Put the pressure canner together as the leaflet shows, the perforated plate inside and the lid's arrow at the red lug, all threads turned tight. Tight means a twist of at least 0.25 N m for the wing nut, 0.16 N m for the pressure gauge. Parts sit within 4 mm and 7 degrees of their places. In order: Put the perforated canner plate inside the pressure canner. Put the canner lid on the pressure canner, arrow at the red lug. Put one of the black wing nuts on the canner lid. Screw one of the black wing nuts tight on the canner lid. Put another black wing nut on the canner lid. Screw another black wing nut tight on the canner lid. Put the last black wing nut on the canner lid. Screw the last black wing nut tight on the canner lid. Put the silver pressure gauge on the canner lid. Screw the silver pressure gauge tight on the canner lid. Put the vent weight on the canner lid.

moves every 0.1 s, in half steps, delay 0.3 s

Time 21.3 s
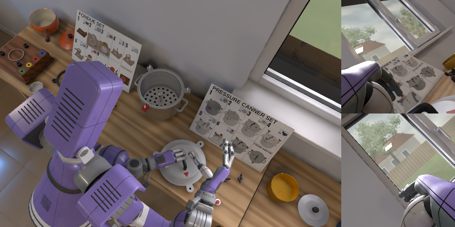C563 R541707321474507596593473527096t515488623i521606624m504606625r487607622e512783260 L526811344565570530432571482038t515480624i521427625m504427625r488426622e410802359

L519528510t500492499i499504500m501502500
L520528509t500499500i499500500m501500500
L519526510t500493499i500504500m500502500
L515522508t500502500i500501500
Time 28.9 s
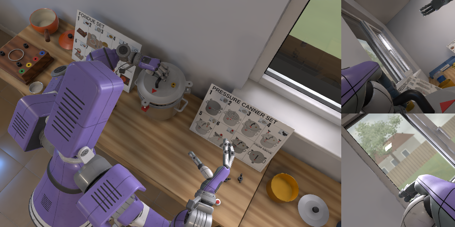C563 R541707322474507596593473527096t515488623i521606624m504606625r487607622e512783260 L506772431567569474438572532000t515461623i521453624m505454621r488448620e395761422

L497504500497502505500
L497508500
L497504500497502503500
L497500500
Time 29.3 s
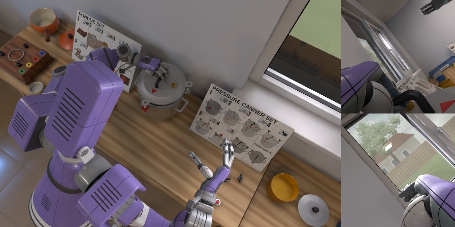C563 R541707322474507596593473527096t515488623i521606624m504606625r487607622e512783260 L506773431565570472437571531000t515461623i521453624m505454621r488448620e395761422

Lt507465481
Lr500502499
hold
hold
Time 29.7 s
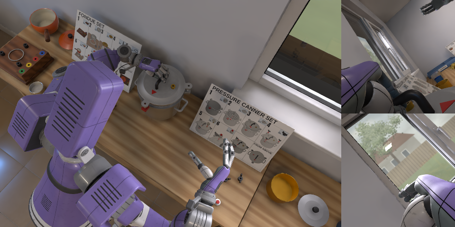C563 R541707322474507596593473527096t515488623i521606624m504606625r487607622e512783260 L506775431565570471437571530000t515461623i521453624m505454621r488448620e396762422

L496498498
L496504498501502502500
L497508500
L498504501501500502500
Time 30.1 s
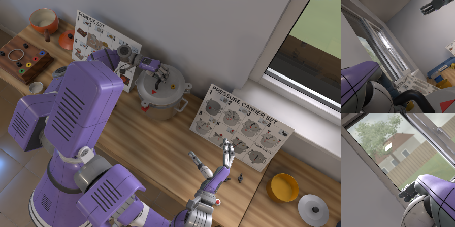C563 R541707322474507596593473527096t515488623i521606624m504606625r487607622e512783260 L506775431565570471437571530000t515461623i521453624m505454621r488448620e396762422

hold
hold
hold
hold
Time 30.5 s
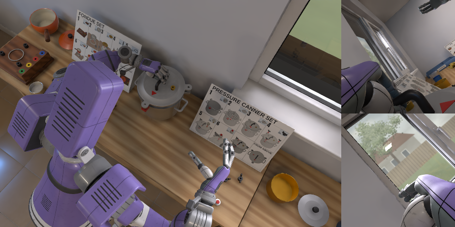C563 R541707322474507596593473527096t515488623i521606624m504606625r487607622e512783260 L506778431565571471437571531000t515461623i521453624m505454621r488448620e396763421

hold
L497498500
L497506500
L496510498e500502500
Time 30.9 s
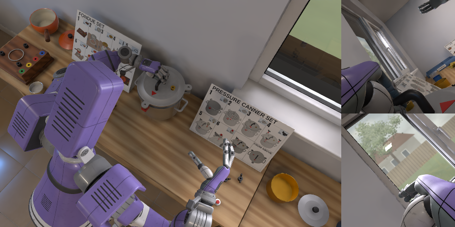C563 R541707322474507596593473527096t515488623i521606624m504606625r487607622e512783260 L506778431565571471437571531000t515461623i521453624m505454621r488448620e396763421

L497508500
L497506500t508465481
L497506500
hold
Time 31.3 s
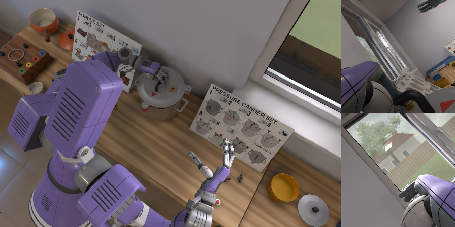C563 R541707322474507596593473527096t515488623i521606624m504606625r487607622e512784260 L506781431565571471437571531000t515461623i521453624m505454621r488448620e397764420

hold
Li497521488
hold
L499500498500500500500t506473487i498516492
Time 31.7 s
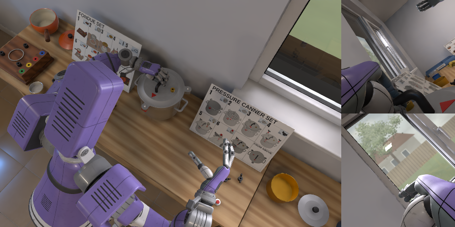C563 R541707322474507596593473527096t515488623i521606624m504606625r487607622e512783260 L506782431565571471437571531000t515461623i521453624m505454621r488448620e397765420

Lt502490497i499506498m500501500r500501500
L499498498t500501500i501500500m500499500r500499500
Lt500501500i501500499m500498500r500498500
L497500500t500501499i500497500m500497500r500497500
Lt501500499i500498499m500497500r500497500
Lt501503500i500492500m500492501r500494500
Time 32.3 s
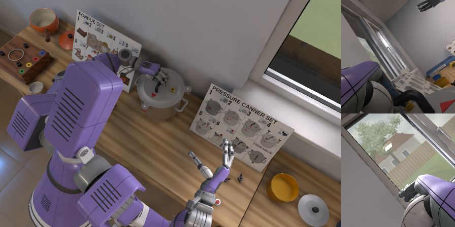C563 R541707321474507596593473527096t515488623i521606624m504606625r487607622e512784260 L506782431565570471437571531000t515465624i522450625m505454621r488447620e397765420

Lt501511501i500483500m500485503r500490501
Lt500516501i500482500m500484503r500486501
Lt500511501i499486500m500485502r500488501
Lt500503500
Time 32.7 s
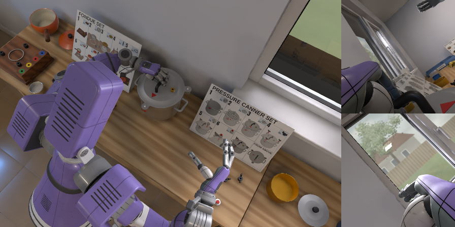C563 R541707321474507596593473527096t515488623i521606624m504606625r487607622e512784260 L506782431565570471437571531006t515467623i522446625m505447622r488442620e397765420

Lm499495501
hold
hold
L501502502t499500501m500499500
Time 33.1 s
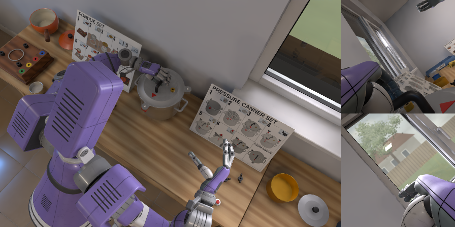C563 R541707321474507596593473527096t515488623i521606624m504606625r487607622e512784260 L506782431565571471437571531034t515478624i521429625m504429625r488428622e397765420

hold
hold
L500500500
Lt499503500
L494494502
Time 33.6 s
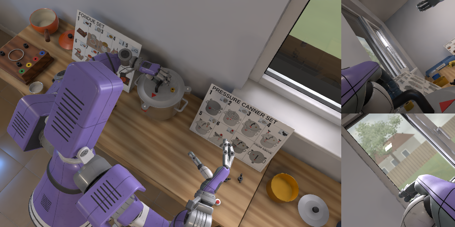C563 R541707321474507596593473527096t515488623i521606624m504606625r487607622e512784260 L506782431565571471437571531033t515476625i521429625m504428625r488428622e397765420

L487482506e485486507
L476468512t500502500e476478512
L467456514t501500500
L456446500
L445438478
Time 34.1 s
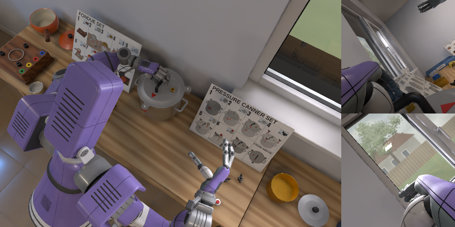C563 R541707321474507596593473527096t515488623i521606624m504606625r487607622e512784260 L503779432565571471437571531036t514479624i521429625m504428625r488428622e394763421

L442444455t500499500
L447454443e424468496
L460466445
L471478459
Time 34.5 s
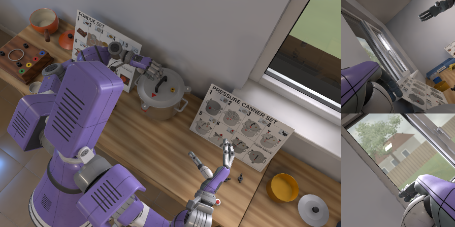C563 R541707321474507596592473527096t515488623i521606624m504606625r487607622e512784260 L493767428565571471436571531035t515479624i521429625m504428625r488428622e382758422

L484488474
hold
hold
hold
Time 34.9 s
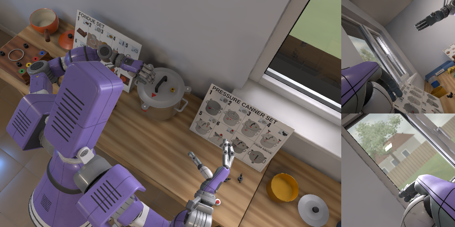C563 R541707321474507596593473527096t515488623i521606624m504606625r487607622e512784260 L486762420565571471436571531035t515478624i521429625m504428625r488428622e372753421

hold
hold
Lt500504501i501495502m500498501r500501500
Lt500514502i501484503m501489502r500513493
Lt500525501i502477501m501478502r501529475
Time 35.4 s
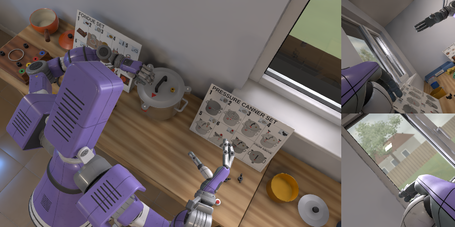C563 R541707321474507596593473527096t515488623i521606624m504606625r487607622e512784260 L486762419565571471437571531035t515478625i521428625m504428625r488428622e372753421

Lt500528498i502474497m502472500r502530456
Lt500520497i502482496m502477498r501515459
Lr501504475
Lr500499489
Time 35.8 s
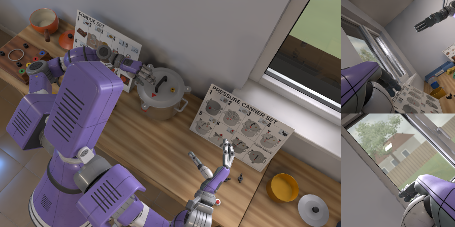C563 R541707321474507596593473527096t515488623i521606624m504606625r487607622e512784260 L486762419565571471437571531091t515506625i523400626m505402627r489460585e372753421

Lr500500495
Lr500499497
hold
hold
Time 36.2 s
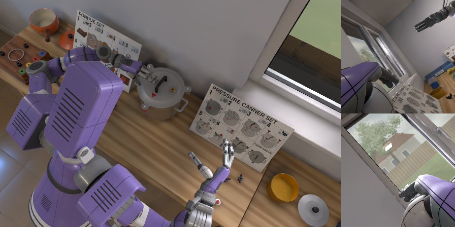C563 R541707321474507596593473527096t515488623i521606624m504606625r487607622e512784260 L486762419565571471437571531096t515512623i524394624m506394626r490460568e372753421

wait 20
L483506501507506502500t500489502i500510502m500506500
L461516504515514503500t500484502i500515502m500511500
L434528508527524504500t500485501i500514501m500511500
L412540510535534507500t500489500i500510500m500511500
L394548513542542510500t500490500i500509500m500512500
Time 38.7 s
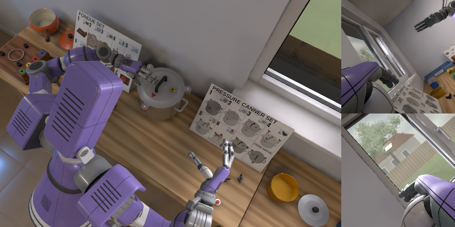C563 R541707321474507596593473527096t515488623i521606624m504606625r487607622e512784260 L484763419563572471437569535092t515506624i524401626m506397626r490460567e370752421

L381554513543548511500t500487500i500510500m500512500e465462495
L377558514543554514500t500488500i500509500m500512500e466462494
L379558514541554515500i500509500m500512500
L378562516537556516500t500492499i499505499m500505499r500500499
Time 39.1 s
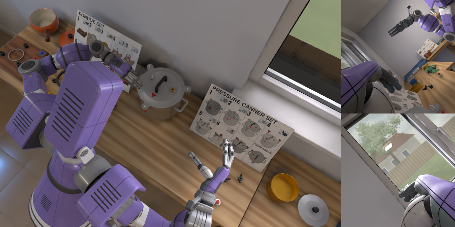C563 R541707321474507596593473527096t515488623i521606624m504606625r487607622e512784260 L462774422552583477449551570057t515488625i524417626m506415626r490460567e362747419

L377564514535558517500t500501500i500503500m500502500
L381564513531558518500t500497499i500504499m500503499
L382566512529556520500t501487497i500509498m500509498r500500498
L381570513528558521500t500498500i500501500m500501500r500500501
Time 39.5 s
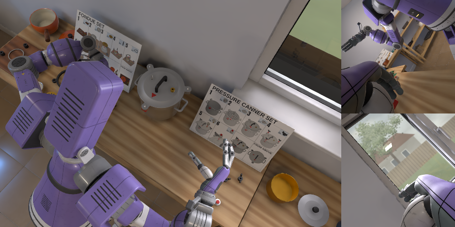C563 R541707321474507596593473527096t515488623i521606624m504606625r487607622e512784260 L439785425538591483474528592038t515478624i523426625m506424625r490460566e357741418

L382572512525558524500t500505501i500497501m500498501r500500501
L385574512521558522500
L392576511518554522500
L402580511515550521500
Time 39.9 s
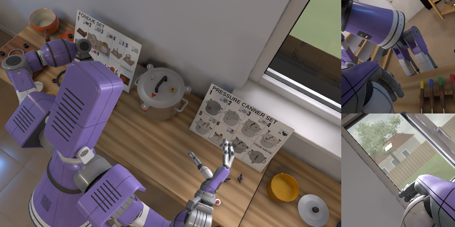C563 R541707321474507596593473527096t515488623i521606624m504606625r487607622e512784260 L414799428521597491511507599029t516473623i524430625m506429624r490460566e353737416

L421576508513540518500
L450564505507526512500
L473548502504514507500
L490526500503506503500
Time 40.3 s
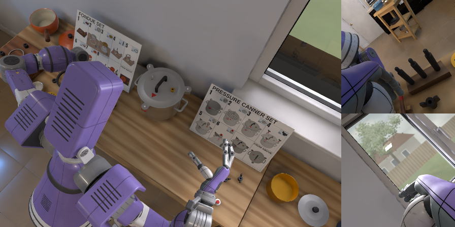C563 R541707321474507596593473527096t515488623i521606624m504606625r487607622e512784260 L393814431505600498546500589038t515480624i524427626m506426625r490460566e351738414

hold
hold
hold
L500514500t500496500i500504500m500505500
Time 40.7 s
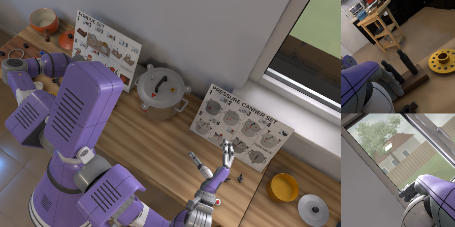C563 R541707321474507596593473527096t515488623i521606624m504606625r487607622e512783260 L387823431500600500554500584038t515480624i524427626m506426625r490460566e352740414

L499526498498500501500t500491498i500505499m500504499r500500499
L499530498t500497500i500503500m500501500r501500500
L500528500t500496499i500503499m500502499
L500524500t501488497i499507498m500507498r500500498
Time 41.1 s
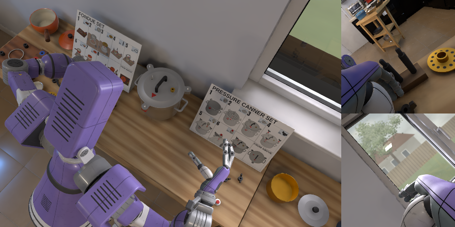C563 R541707321474507596593473527096t515488623i521606624m504606625r487607622e512784260 L387825431500600500554500584031t515476624i524430625m506430625r490460566e353742414

L502520499t500499500i500501500m500501500r499500500
L500512500t500495499i500502500m500502500r499500499
Lt499509502i501495501m500497501r500500501
Lt499506502i500497501m500497502
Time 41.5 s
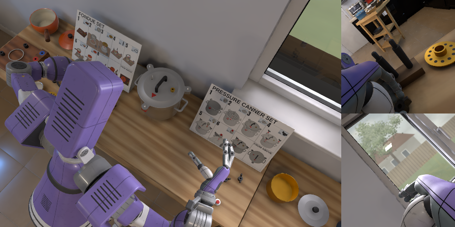C563 R541707321474507596593473527096t515488623i521606624m504606625r487607622e512783260 L387830431500600500554501584020t516469623i523434625m506433624r490460565e354745414

hold
Lt500498500i500502500m500500501
Lt500493500i500506500m500505500
Lm500505500
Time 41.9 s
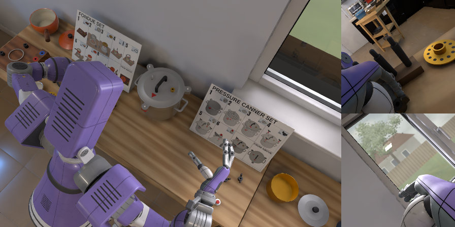C563 R541707321474507596593473527096t515488623i521606624m504606625r487607622e512783260 L387831431500600500554501584028t515475625i523431626m506433625r490460566e354746414

Lt500495500i500505500m500505500
Lt500497499i500502499m500502499
Lt501491497i499504499m500504498r500500498
Lt502484495i499506498m500507497r500500497
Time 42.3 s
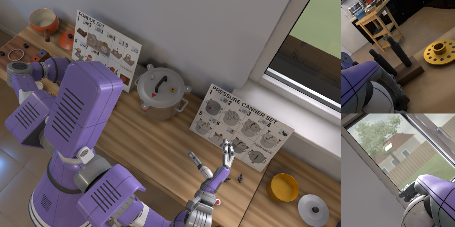C563 R541707321474507596593473527096t515488623i521606624m504606625r487607622e512784260 L387831431500600500554500584018t515470625i524437626m506437626r490460566e354746414

Lt502484495i499507498m499508497r500500497
L500498500t501484495i499508498m499509497r500500497
L500486500t500490497i499505498m500507497r500500497
L500472500
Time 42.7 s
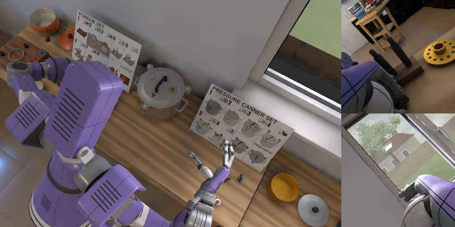C563 R541707321474507596593473527096t515488623i521606624m504606625r487607622e512784260 L387831431500600500554500584014t516467624i524438625m506437625r490460563e354746414

L500456500r500499497
L500444500
L500446500
L502460499i500504499m499506498r500499498
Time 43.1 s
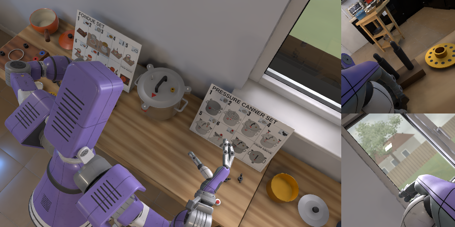C563 R541707321474507596593473527096t515488623i521606624m504606625r487607622e512784260 L387826431500600500554500584015t515468624i523439625m507437625r490459559e353742414

L500480500
hold
hold
hold
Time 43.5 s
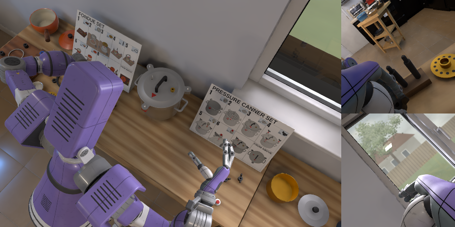C563 R541707321474507596593473527096t515488623i521606624m504606625r487607622e512784260 L387817431500600500554500584014t515468624i524439625m506437625r490458557e351737414

L509482498500494500500
L520462493500484500500
L545440489500464500500
L570432481500442500500t499489496m500507497r500499499
L590430474502424499500t500488496i499505499
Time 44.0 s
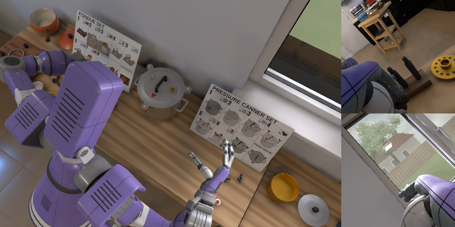C563 R541707321474507596593473527096t515488623i521606624m504606625r487607622e512783260 L388815431500600500552500586014t515468624i524439625m506437625r490458557e351735414

L604432471502416499500t500486496i499506499m500508497
L605440470500412500500t501485495i498506498m500509496
L605446470499412498500
L608450470500410497500
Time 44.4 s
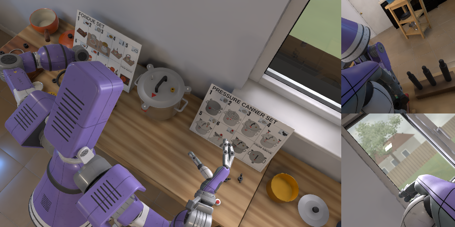C563 R541707321474507596593473527096t515488623i521606624m504606625r487607622e512784260 L403801426499600501511499599014t515467624i524439625m506437625r490457556e351733414

L606454472500414497500i499506498
L601458471500416497500
L592464473499424496500
L585468477502430496500e508502506
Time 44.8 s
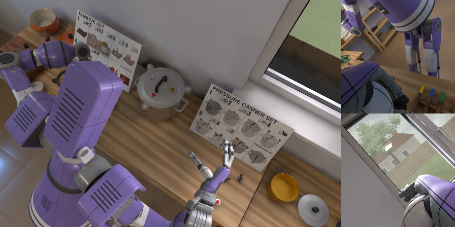C563 R541707321474507596593473527096t515488623i521606624m504606625r487607622e512784260 L428789419498600502444498583014t515467624i523439625m506437625r490457556e351732415

L579474479502436496500
L576476479502438496500
L573480478500442497500
L574480480500440497500
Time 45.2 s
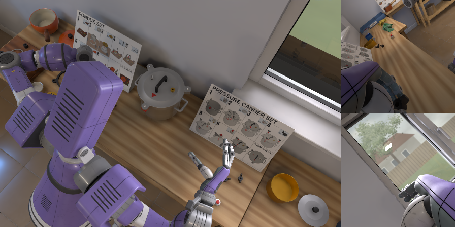C563 R541707321474507596593473527096t515488623i521606624m504606625r487607622e512783260 L443783415498600502413498550014t515467624i523439625m506437625r490457556e353733416

L574482480502440499500
L580484478503434497500
L588488474503428497500
L593494475503424497500
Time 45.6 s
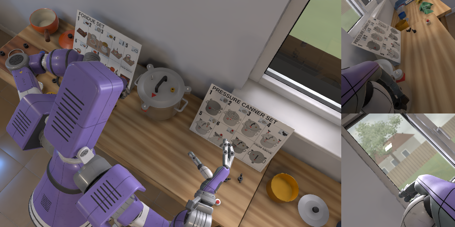C563 R541707321474507596593473527096t515488623i521606624m504606625r487607622e512783260 L460778410498600501400498505014t515467624i523439625m506437625r490457556e364743421

L593502475503424497500
L570516478503442497500
L541526487502466499500
L516522494502486499500
